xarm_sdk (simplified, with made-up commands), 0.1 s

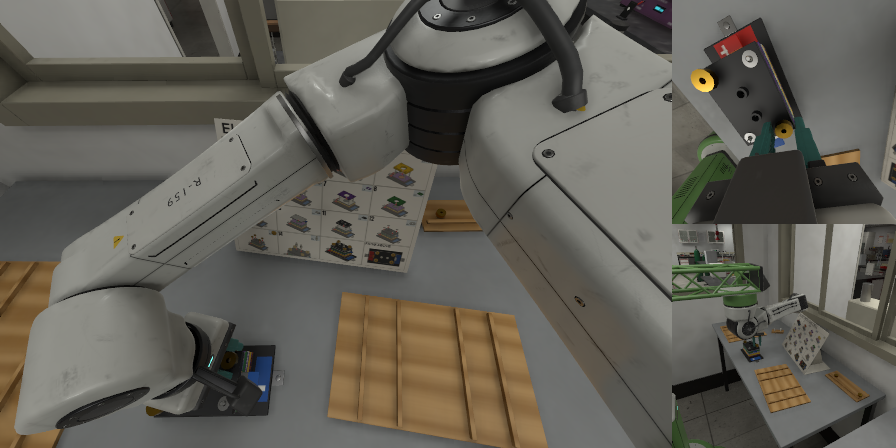R 512 371 102, 0 0 -100, 98 -18 0, 31. Base. Camera 511 197 525, 52 2 -85, 3 -100 0
arm.set_servo_cartesian([512.0, 371.1, 102.1, 179.9, -0.1, 79.7])
arm.set_gripper_position(278)
base.move(0.0, 0.0, 0.0)

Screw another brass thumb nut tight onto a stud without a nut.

arm.set_servo_cartesian([511.1, 371.1, 101.9, 179.9, -0.1, 79.9])
arm.set_gripper_position(0)
